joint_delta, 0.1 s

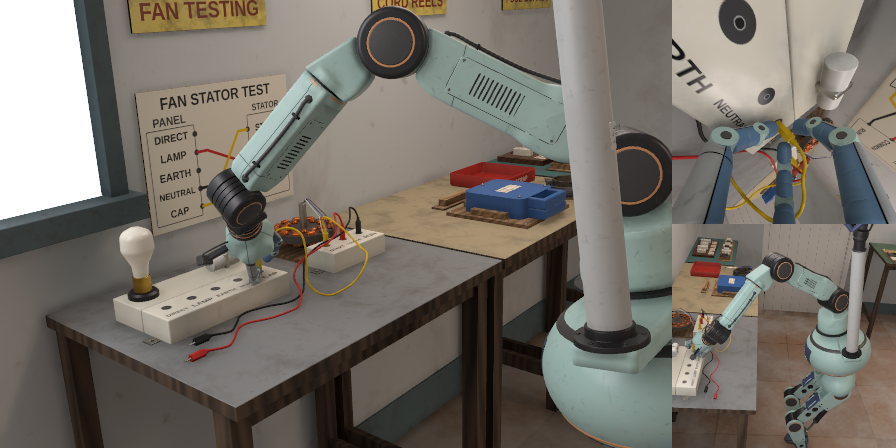R joints -31 47 84 -67 56 125, 594 164 68, 48 -54 -69, 46 -51 72, 22, tips 0 -16 145, 17 10 147, -18 11 147. Torso joints 259. Base. Camera -407 1021 517, 65 -71 -28, -74 -67 -5

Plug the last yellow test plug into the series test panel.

R520475492587465413504t500495502i500500500m500500500 B500500500
